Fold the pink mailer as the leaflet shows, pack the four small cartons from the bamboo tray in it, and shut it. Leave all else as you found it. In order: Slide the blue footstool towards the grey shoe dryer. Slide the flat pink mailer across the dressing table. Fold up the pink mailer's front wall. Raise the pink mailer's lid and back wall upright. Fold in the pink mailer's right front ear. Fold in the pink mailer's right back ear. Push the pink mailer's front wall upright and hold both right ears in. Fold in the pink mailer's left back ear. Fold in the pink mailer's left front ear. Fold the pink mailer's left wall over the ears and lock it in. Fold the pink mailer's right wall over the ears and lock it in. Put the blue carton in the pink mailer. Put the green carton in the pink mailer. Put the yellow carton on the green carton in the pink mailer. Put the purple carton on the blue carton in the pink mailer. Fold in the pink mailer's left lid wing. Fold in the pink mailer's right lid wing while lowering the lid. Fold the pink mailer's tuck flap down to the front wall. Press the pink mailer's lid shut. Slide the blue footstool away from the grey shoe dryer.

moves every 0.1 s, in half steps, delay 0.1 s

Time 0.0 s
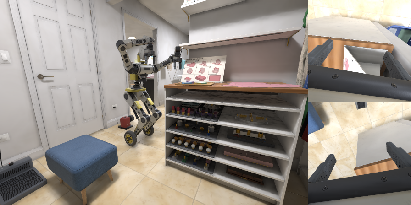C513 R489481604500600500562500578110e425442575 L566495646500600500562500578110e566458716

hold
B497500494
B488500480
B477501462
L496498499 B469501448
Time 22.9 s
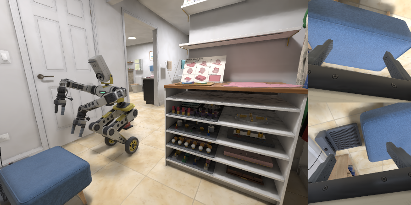C513 R281584539488597480585500448110e256523615 L336619501479592467585501448110e415546504

R498394589513500492500e498466574 L532366531516500490500e535432509
R498398585515500492500e499474564 L536368533518500488500e535434513
R498412572513500492500e501480551 L539370536518500488500e530438516
R498432556511500493500 L539370536516500488500e526442518
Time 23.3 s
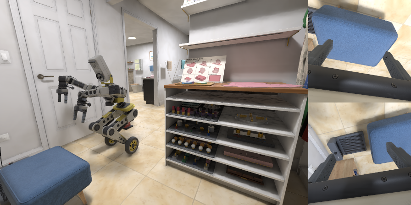C513 R281565555492599487585500448110e256518627 L342594507485596476585501448110e420535506

R497462532 L539370536518500488500e520446519
L537372536518502488500e515448520
R500500502 L532388531516502490500
L525414524511500492500
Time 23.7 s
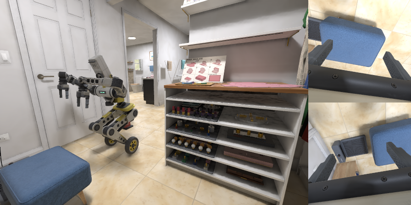C513 R280558561494599491585500448110e256516632 L351565515492599488585500448110e426522511

L514452514507500495500
hold
hold
hold
R500498500 L500498500
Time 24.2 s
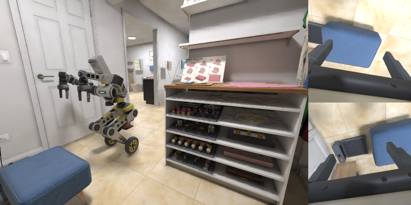C513 R281558561494599491585500448110e256516632 L353558517495599491585500448110e426519512

R500492500e500492498 L500492500e500490500
R500484500e500484498 L500484502e500482500
R500478500e500476498 L500476502e500474500
R500470500e500468500 L500470500e500468500
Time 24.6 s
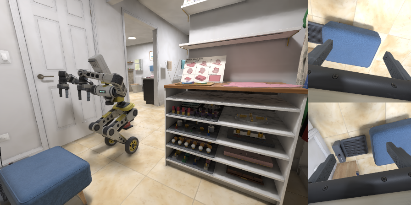C513 R281556561494599491585500448110e256514632 L353556517495599491585500448110e426517512

R500462500e500460500 L500462500e500462500
R500454500e500456498 L500456500e500456500
R500448500e502454498 L500448500e500452502
R500448500e502454498 L500446500e500454502
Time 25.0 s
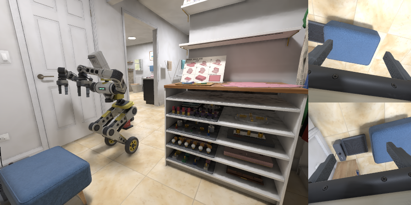C513 R281547561494599491585500448110e256506632 L353547517495599491585500448110e426509512

R500452500e502456498 L500452500e500456500
R500456500e500456498 L500458500e500458500
R500458500e500458500 L500458500e500458500
R500460500e500458500 L500458500e500458500
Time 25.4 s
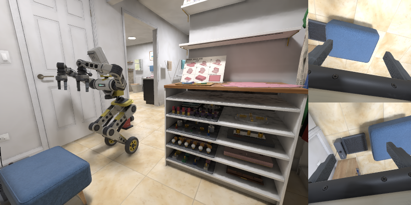C513 R281537561494599491585500448110e256496632 L353537517495599491585500448110e426500512

R500458500e500458500 L500456500e500458500
R500458500e500458500 L500458500e500458500
R500458500e500458500 L500458500e500458500
R500460500e500458500 L500460500e500458500
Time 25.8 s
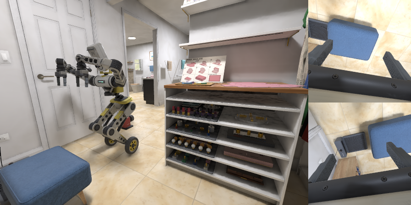C513 R281528561494599491585500448110e256487632 L353528517495599491585500448110e426491512

R500458500e500458500 L500458500e500458500
R500458500e500458500 L500458498e500458500
R500460500e500458500 L500460500e500458500
R500458500e500458500 L500458500e500458500
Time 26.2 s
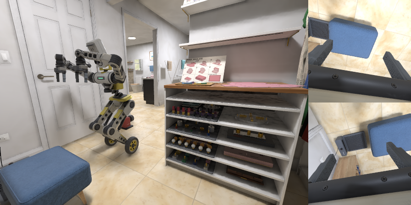C513 R281519561494599491585500448110e256478632 L353518517495599491585500448110e426481512

R500458500e500458500 L500458500e500458500
R500456500e500458500 L500458500e500458500
R500460500e500458500 L500460500e500460500
R500460500e500458500 L500458500e500460500
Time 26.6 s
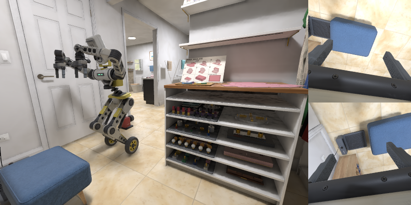C513 R280509561494599491585500448110e256469632 L353509517495599491585500448110e426472512

R500458500e500458498 L500458500e500458500
R500456500e500458498 L500458500e500458500
R500460500e500458500 L500460500e500458500
R500458500e500458500 L500458500e500458500
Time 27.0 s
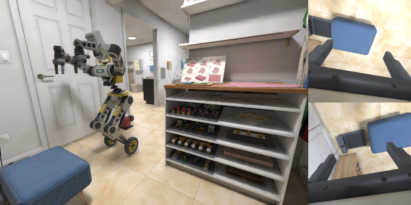C513 R281500561494599491585500448110e256460631 L353500517495599491585500448110e426463512

R500460500e500458500 L500460500e500458500
R500458500e500458500 L500458500e500458500
R500458500e500458500 L500458500e500458500
R500458500e500458500 L500458500e500458500
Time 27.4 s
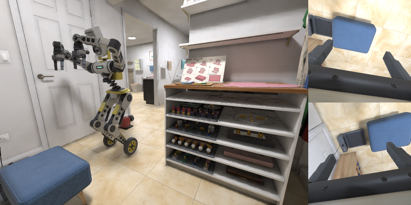C513 R281490561494599491585500448110e256449632 L353490517495599491585500448110e426452512

R500460500e500460500 L500460500e500458500
R500466500e498462500 L500464500e500462500
R500472500e498464500 L500472500e500464498
R500480500e498472500 L500480500e500474498
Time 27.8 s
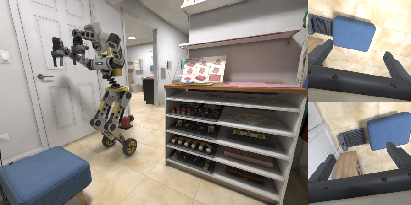C513 R281483561494599491585500448110e256442632 L353483517495599491585500448110e426446512

R500488500e500484500 L500488500e500486500
hold
hold
hold
hold
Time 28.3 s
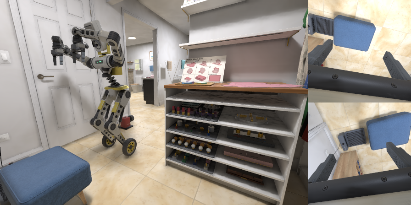C513 R281481561494599491585500448110e256438632 L353481517495599491585500448110e426442512

B500500503
B500500511
B500500521
B500500531
B500500540
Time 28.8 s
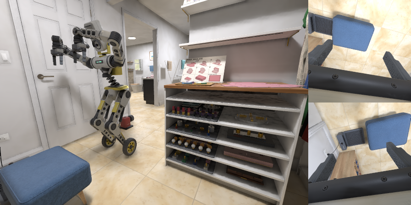C513 R283481557495599491587500451110e255438625 L357481516495599490587500451110e432442515

L502500500 B500500548
R502498498 B500500556
B500500563
B500500569
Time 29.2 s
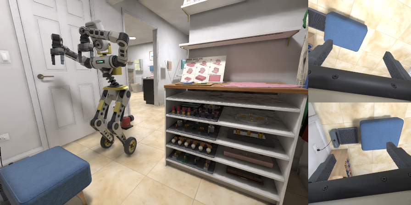C513 R292481546496599490593500463110e256438611 L371481514496599490593500463110e443442522

B500500574
R500500500 L502500500 B500500578
B500500580
B500500582
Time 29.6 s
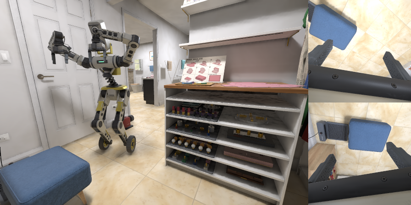C513 R310481529498599490599500484110e260438585 L394481516498599489599500484110e463442539

R500500500 L500498500 B500500582
B500500580
B500500577
R500500500 B500500574
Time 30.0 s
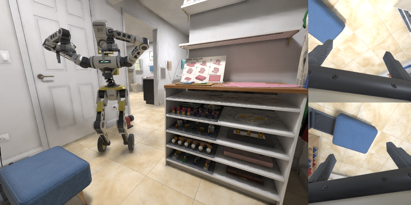C513 R333481516501599489600500508110e272438558 L418481523501599489600500508110e479442563

B500500570
B500500564
B500500556
B500500548
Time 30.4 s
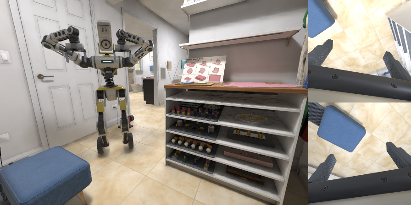C513 R358481509503599490595500531110e290438534 L439481536503599490595500531110e490442591

R498500500 L498500498 B500500540
B500500531
B500500521
R498500500 B500500511
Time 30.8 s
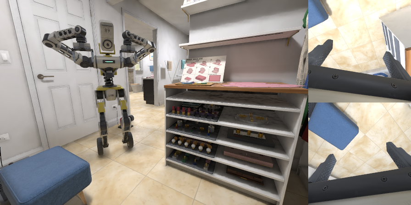C513 R369481508504599490591500541110e297438527 L447481543504599490591500541110e492442600

L498500500 B502500504
R498500500 B508500503
B517500505
B526500508
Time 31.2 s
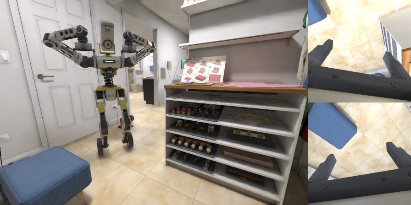C513 R372481507505599490590500543110e300438525 L449481543505599490590500543110e493442602

B535500510
B542501512
B549501515
B555501517
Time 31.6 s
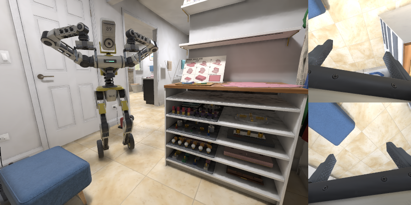C513 R381481494505599490589500545110e308438510 L457481533505599490589500545110e499442592

B561501518
B565501519
B568501520
B570501521
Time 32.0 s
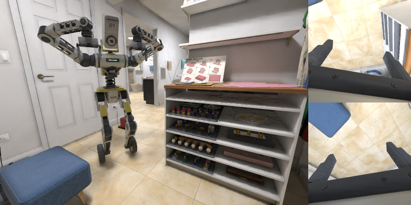C513 R402481468505599491586500551110e331438476 L475481512506599491586500551110e516442572

B571501521
B570502521
B569502521
B566501520
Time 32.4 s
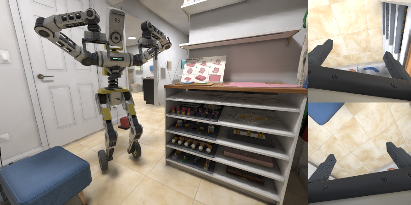C513 R423481446506599491583500555110e348438454 L493481493506599491583500555110e528442558

B563501519
B558501517
B552501515
B545500513
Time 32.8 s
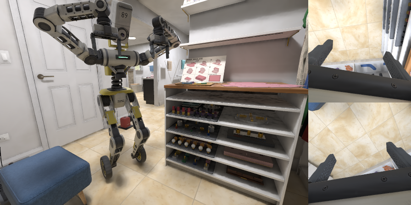C513 R445481425506599491580500560110e370438428 L513481476507599492580500560110e544442542

B538500512
B530500509
B522500506
B513500504
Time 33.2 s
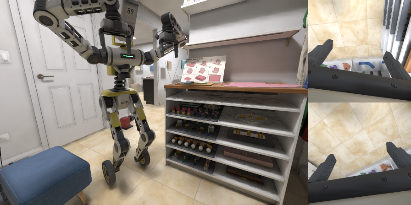C513 R459481412506599492578500563110e384438413 L525481466507599492578500563110e554442533

B506500502
B506500502
B513500504
B523500507
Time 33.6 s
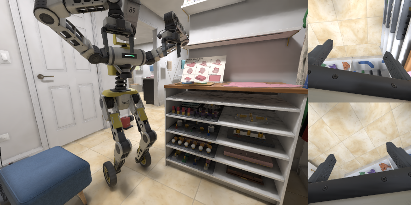C513 R462481409507599491577500563110e388438409 L528481464507599492577500563110e556442531

B532501510
B541501512
B548501515
B554500517
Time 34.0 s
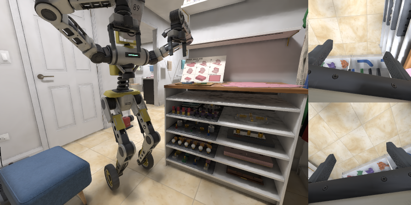C513 R476481399507599492575500566110e404438393 L540481455507599492575500566110e567442522

B559501518
B563501519
B567501521
B570501522
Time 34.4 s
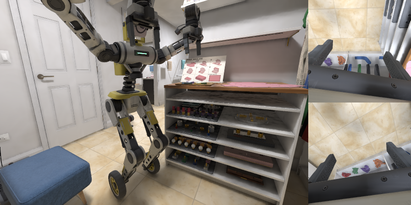C513 R496481383507599492572500569110e422438377 L557481443508599492572500569110e580442512

B571502522
B570502521
B569501521
B567501521
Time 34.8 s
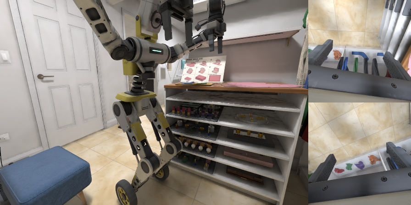C513 R525481365508599493567500574110e451438354 L582481428508599493567500574110e600442498

R500500500 L500500500 B564501520
B559501518
B554501517
B548501515
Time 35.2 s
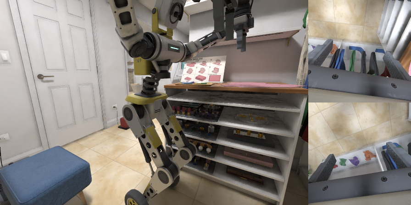C513 R552481349508599493563500578110e479438334 L605481415508599494563500578110e619442487

B541501513
B532500510
B524500507
B515500505
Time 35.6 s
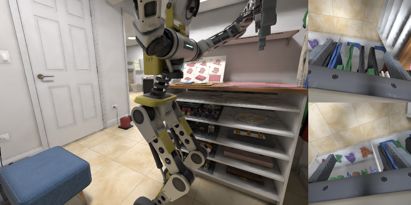C513 R571481340508599494560500580110e498438322 L621481408509599494560500580110e632442481

B507500503
B503500507
B506500519
B511500534
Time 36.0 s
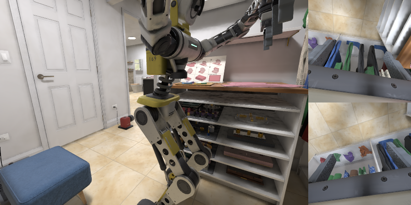C513 R575481338509599494558500581110e503438319 L625481407509599494558500581110e634442480

B516501548
R502500500 B520501559
R502500502 L502500502 B522501567
B524501572
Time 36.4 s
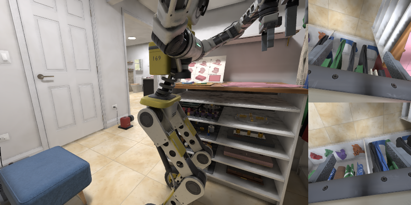C513 R593481343510599495547500588110e524438314 L633481418510599495547500588110e633442491

L500500502 B524502574
B523502572
B521501566
B519501558
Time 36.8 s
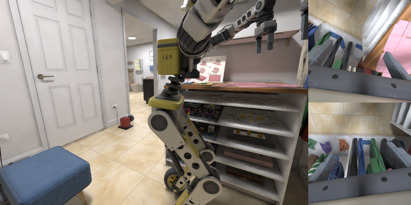C513 R621481355510599497527500596110e560438312 L643481437510599497527500596110e628442508

B515501547
B511501534
L498500498 B506500519
R498500498 B502500508
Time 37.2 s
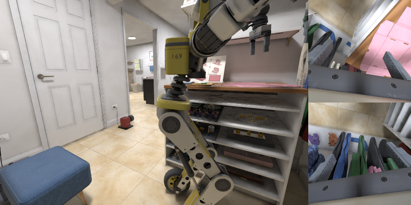C513 R638481366510599498513500599110e584438315 L648481451511599499513500599110e622442519

B500500509
B500500521
B500500535
L502500502 B500500546
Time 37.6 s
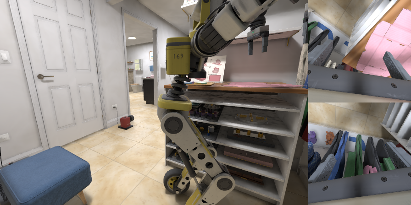C513 R641481371511599499507500600110e592438317 L647481456511599500507500600110e616442524

B500500556
B500500564
R500500502 B500500570
B500500575
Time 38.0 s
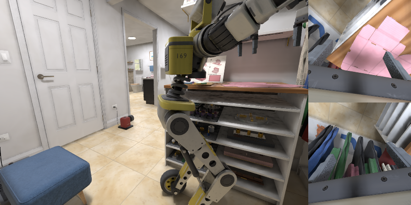C513 R649481385511599501493500600110e606438324 L642481470511599501492500600110e603442532

L498500502 B500500578
B500500578
B500500576
B500500573
